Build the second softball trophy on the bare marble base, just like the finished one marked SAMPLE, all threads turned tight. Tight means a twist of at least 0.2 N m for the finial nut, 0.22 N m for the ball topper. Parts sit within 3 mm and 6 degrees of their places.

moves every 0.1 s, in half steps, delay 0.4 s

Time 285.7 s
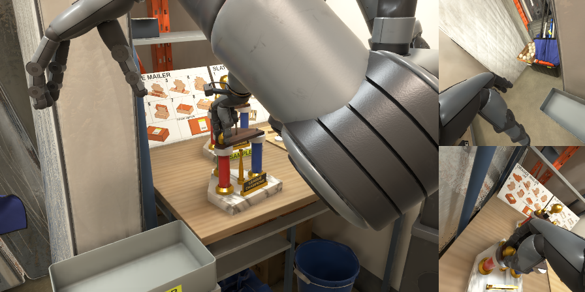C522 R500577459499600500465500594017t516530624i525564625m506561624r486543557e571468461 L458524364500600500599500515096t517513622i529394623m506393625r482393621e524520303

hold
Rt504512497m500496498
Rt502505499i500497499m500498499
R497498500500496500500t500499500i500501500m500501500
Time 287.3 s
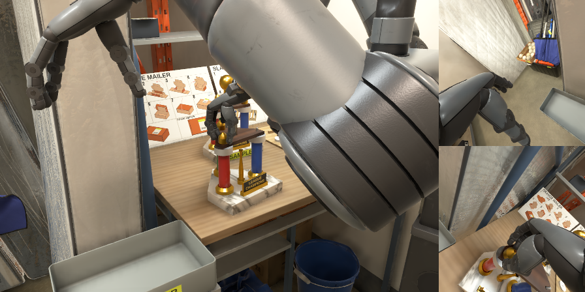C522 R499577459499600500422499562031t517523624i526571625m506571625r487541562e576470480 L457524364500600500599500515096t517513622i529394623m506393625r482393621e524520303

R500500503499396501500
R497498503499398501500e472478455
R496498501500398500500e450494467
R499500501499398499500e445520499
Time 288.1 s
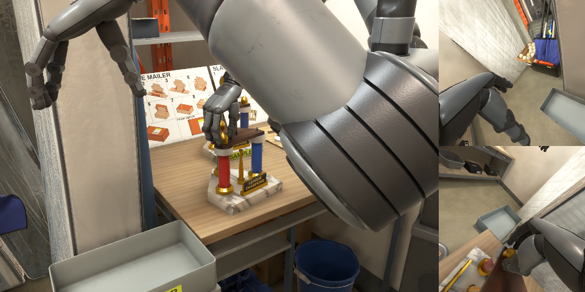C522 R500577459497600501428499430031t517523624i526571625m506570625r487541566e583473490 L457524364500600500599500515096t517513622i529394623m506393625r482393621e524520303

R496500501501398499500
R497500500499400499500
R497498497499412499500
R497500497500434500500
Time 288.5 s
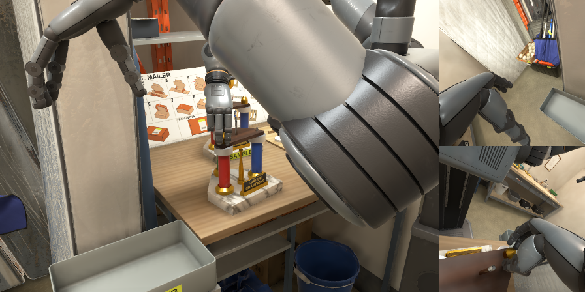C522 R500577460498600500498500400031t517523624i526571625m506570625r487541566e572486499 L457524365500600500599500515096t517513622i529394623m506393625r482393621e524520303

R499500499500462500500
R500500500501486499500
R500500500
R500500500500500500500
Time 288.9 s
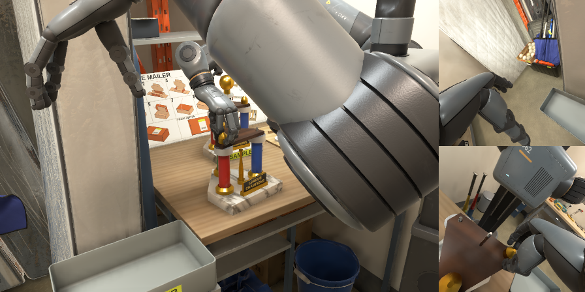C522 R500577460499600499564500423031t517523624i526571625m506570625r487541566e558496497 L457524364500600500599500515096t517513622i529394623m506393625r482393621e524520303

hold
Rt500502500i500498500m500498500
Rt500506500i499495500m500495500
Ri499495500m500495500
Rt500505500i499494500m500495500
Rt500500499i499494500m500495500
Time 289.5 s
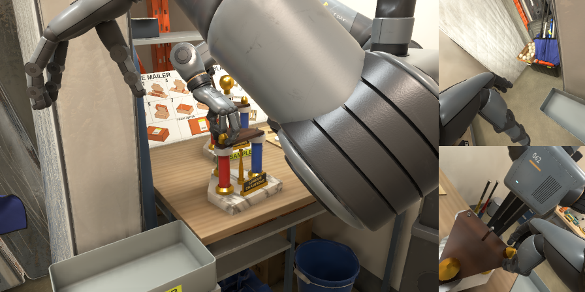C522 R500577460499600499576500436031t517523624i526571625m506570625r487541566e555497495 L457524364500600500599500515096t517513622i529394623m506393625r482393621e524520303

Ri500499500m500495500
Rm500495500
Rm500495500
Rt500504500i500495499m500499499
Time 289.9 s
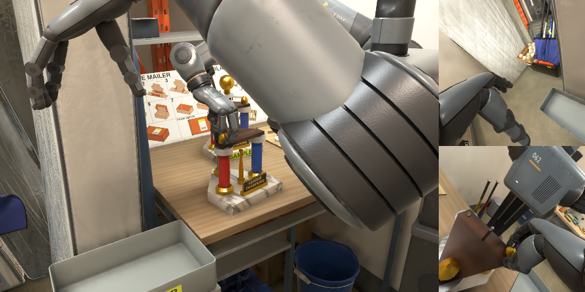C522 R500577460499600499576500435021t517527624i525565625m506565625r487541566e555497495 L457524364500600500599500515096t517513622i529394623m506393625r482393621e524520303

Rt501509499i499492499m500497498r500500497
R499500501500502500500i499493499
R499498501500518500500i499493498r500500497
R500500503500542500500t501508498m500496498r500500497
R501500501500568500500t501509498r500500497e543480529
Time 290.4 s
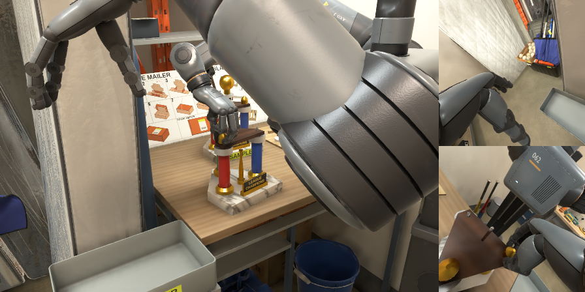C522 R500577460499600499576500435019t517527623i525564625m506561625r487541566e555497495 L457524364500600500599500515096t517513622i529394623m506393625r482393621e524520303

R501500501500590500500t501511497i499492498m500495498r500500497
R501500501499602501500t502512497r500500497
R501498501499604501500
R501498501500604500500i499492497r500501497e581476529
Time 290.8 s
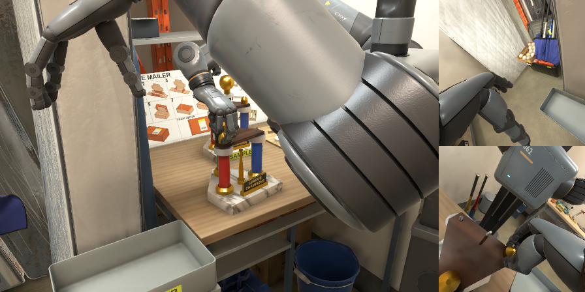C522 R500578460499600499561500421017t516528623i525563625m506561624r487541562e557497497 L457524364500600500599500515096t517513622i529394623m506393625r482393621e524520303

R501500499500604500500
R501498499499606501500
R501498499499604501500r500501499
R500498497500604500500
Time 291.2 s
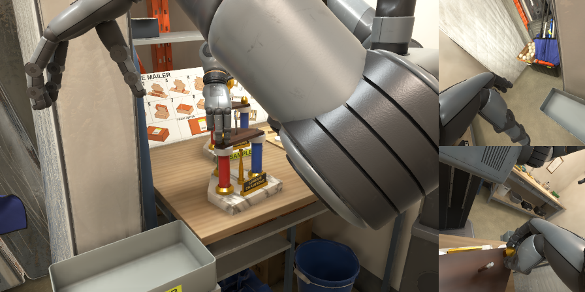C522 R500577460499600500492500400017t516529623i525563625m506561625r487541559e572491504 L457524364500600500599500515096t517513622i529394623m506393625r482393621e524520303

R502498496500604500500
R500498494500604500500
R502498496500602500500
R501498499503588500500t505512497
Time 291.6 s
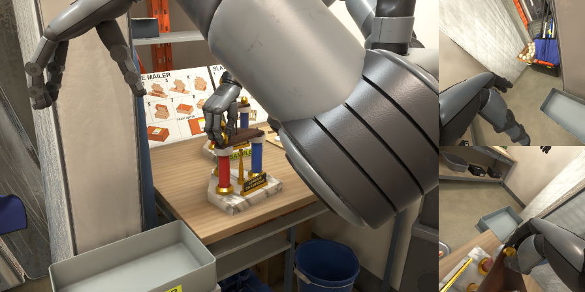C522 R500577460499600500424499435017t516529623i525563625m506561624r487542557e585483504 L457524364500600500599500515096t517513622i529394623m506393625r482393621e524520303

R501498499503568500500e484464379
R501498499501542501500
hold
hold
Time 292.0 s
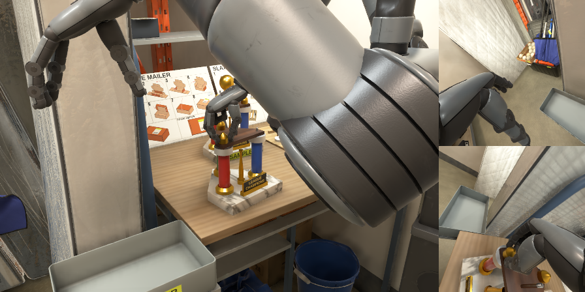C522 R499577460499600499400499504017t514528623i525562625m506561625r486542557e585468482 L457524365500600500599500515096t517513622i529394623m506393625r482393621e524520303

Rt506513497i499494498m500493497
hold
hold
Rt506516496i499492498m500492497
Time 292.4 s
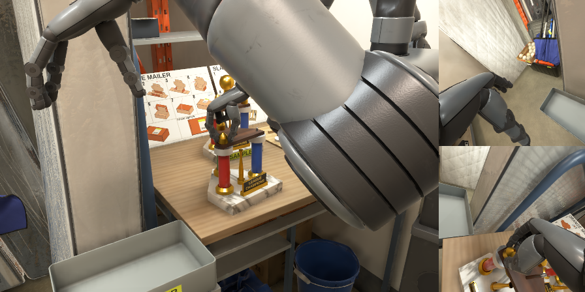C522 R499577459499600500404499528017t515528623i525562624m506562625r486542557e583463466 L457524364500600500599500515096t517513622i529394623m506393625r482393621e524520303

R500498497500504500500t507526491i499486496m500487494r500500501
R500498497500524500500t508532487i499483494m500485492e493494452
R500498497500544500500t508533486i498481493m500483492e489492415
R497498497500554500500t508533486r500500499e489498415
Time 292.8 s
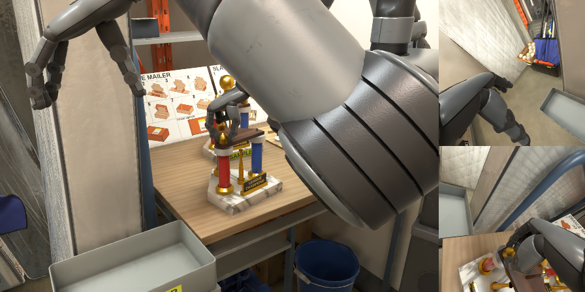C522 R499577459499600500404499528017t515528623i525562625m506561625r486542557e583463466 L457524364500600500599500515096t517513622i529394623m506393625r482393621e524520303

R497498497500558500500e487504444
R499498499500558500500e480508481
R499498499501558499500e471510516
R500500497501558499500e465516535
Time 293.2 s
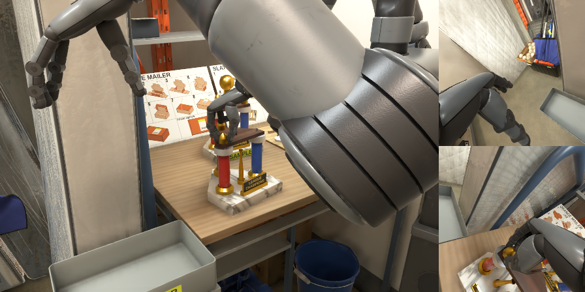C522 R499577459499600500412499547016t515529623i525562625m506560624r487542557e582462458 L457524365500600500599500515096t517513622i529394623m506393625r482393621e524520303

R500500497500558500500e460520542
R500500497500558500500e457526545
R500500497500558500500t511533486r500501500e453530543
R500498497499558499500e456530532
